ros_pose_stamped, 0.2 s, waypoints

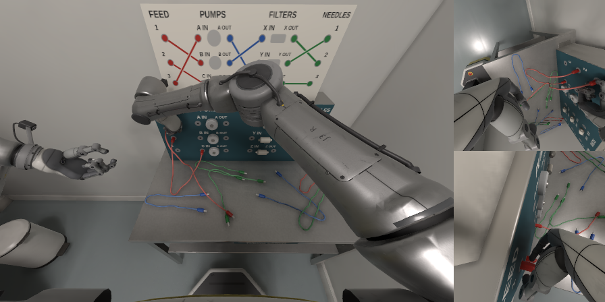R 696 277 266, 47 59 -65, -8 -71 -70, 17, tips 16 28 122, 17 74 123, 7 48 74, -11 45 67. L 446 359 339, 30 -95 0, 0 0 100, 17, tips 16 -28 122, 17 -74 123, 7 -47 80, -11 -44 71. Base. Head 0 46. Camera 136 4 686, 69 0 -72, 0 -100 0
right_pose: {position: {x: 0.6965, y: 0.2770, z: 0.2657}, orientation: {x: -0.901, y: 0.125, z: -0.210, w: 0.359}}
right_gripper: {position: 0.0166}
right_thumb: {thumb_x: 0.0160, thumb_y: 0.0281, thumb_z: 0.1221}
right_index: {index_x: 0.0174, index_y: 0.0742, index_z: 0.1233}
right_middle: {middle_x: 0.0072, middle_y: 0.0476, middle_z: 0.0740}
right_ring: {ring_x: -0.0107, ring_y: 0.0452, ring_z: 0.0667}
left_pose: {position: {x: 0.4460, y: 0.3594, z: 0.3392}, orientation: {x: 0.699, y: 0.109, z: 0.109, w: 0.699}}
left_gripper: {position: 0.0168}
left_thumb: {thumb_x: 0.0159, thumb_y: -0.0275, thumb_z: 0.1220}
left_index: {index_x: 0.0174, index_y: -0.0737, index_z: 0.1235}
left_middle: {middle_x: 0.0071, middle_y: -0.0473, middle_z: 0.0797}
left_ring: {ring_x: -0.0107, ring_y: -0.0436, ring_z: 0.0712}
base: {forward: 0.0000, left: 0.0000, turn_left: 0.000}
head: {pan: 0.001, tilt: 0.802}

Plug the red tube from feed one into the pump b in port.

right_pose: {position: {x: 0.6962, y: 0.2766, z: 0.2659}, orientation: {x: -0.900, y: 0.128, z: -0.215, w: 0.357}}
right_gripper: {position: 0.0170}
right_thumb: {thumb_x: 0.0157, thumb_y: 0.0272, thumb_z: 0.1222}
right_index: {index_x: 0.0170, index_y: 0.0748, index_z: 0.1234}
right_middle: {middle_x: 0.0072, middle_y: 0.0473, middle_z: 0.0786}
right_ring: {ring_x: -0.0107, ring_y: 0.0439, ring_z: 0.0703}
left_pose: {position: {x: 0.4463, y: 0.3592, z: 0.3395}, orientation: {x: 0.704, y: 0.112, z: 0.110, w: 0.693}}
left_gripper: {position: 0.0172}
left_thumb: {thumb_x: 0.0162, thumb_y: -0.0272, thumb_z: 0.1219}
left_index: {index_x: 0.0176, index_y: -0.0745, index_z: 0.1238}
left_middle: {middle_x: 0.0071, middle_y: -0.0476, middle_z: 0.0795}
left_ring: {ring_x: -0.0107, ring_y: -0.0436, ring_z: 0.0711}
base: {forward: -0.0002, left: 0.0000, turn_left: 0.000}
head: {pan: -0.007, tilt: 0.800}
